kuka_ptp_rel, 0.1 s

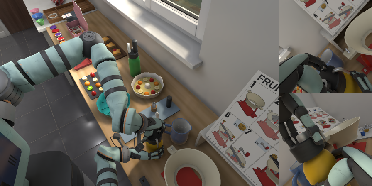R joints 58 -1 -92 71 12 -109 -134, 486 126 896, 79 57 -25, 58 -81 0, 61, tips 13 4 104, 18 76 105, 3 78 105. L joints 88 48 -92 113 79 -98 142, 486 124 970, 0 0 -100, -94 -34 0, 57, tips 13 -1 105, 18 -71 105, 3 -71 105. Torso joints 303. Base. Camera 407 -189 1594, 8 65 -76, 98 -21 -7

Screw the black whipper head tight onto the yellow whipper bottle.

R: GRIP(46.0)
L: GRIP(55.0)
L: SET_thumb({thumb_x 0.0, thumb_y -2.2, thumb_z 0.0})
L: SET_index({index_x 0.4, index_y 2.4, index_z 0.0})
L: SET_middle({middle_x 0.0, middle_y -0.9, middle_z 0.0})
